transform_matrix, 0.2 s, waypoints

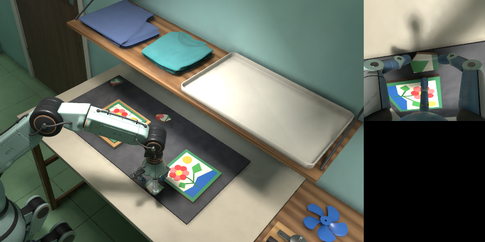R 415 -437 37, 0 1 -100, 64 77 1, 62, tips 0 -39 141, 34 20 141, -34 20 141. Base. Camera -202 -1010 1178, 58 44 -69, 66 -75 7
matrix: -0.772 0.635 0.002 0.415 0.635 0.772 0.005 -0.437 0.002 0.005 -1.000 0.037; gripper: 0.062; thumb: 0.000 -0.039 0.141; index: 0.034 0.020 0.141; middle: -0.034 0.020 0.141
base: 0.000 0.000 0.000

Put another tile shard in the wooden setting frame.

matrix: -0.715 0.699 0.002 0.413 0.699 0.715 0.004 -0.431 0.001 0.005 -1.000 0.037; gripper: 0.063; thumb: 0.000 -0.040 0.141; index: 0.033 0.019 0.140
